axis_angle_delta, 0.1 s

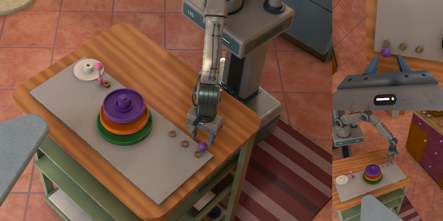R 548 404 72, 0 1 -100, 35 -94 -1, 53. Camera 1397 1142 1577, -43 -47 -77, -76 65 3

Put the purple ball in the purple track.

position: -0.3 0.4 0.0; rotation: -0.78 -0.54 0.32 0.2
